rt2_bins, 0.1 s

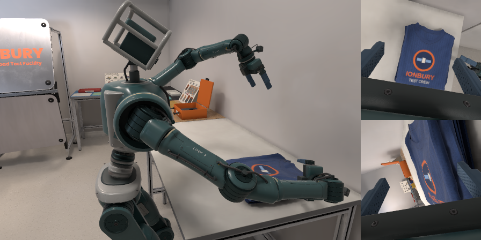R 634 -210 118, 27 90 -34, -10 -32 -94, 110. L 575 43 440, 53 -2 -85, 6 -100 6, 110. Base. Camera 30 -895 581, 18 94 -28, 98 -19 -1

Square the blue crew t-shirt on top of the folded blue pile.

0 128 130 127 128 128 128 1 128 128 128 128 128 128 0 128 128 128
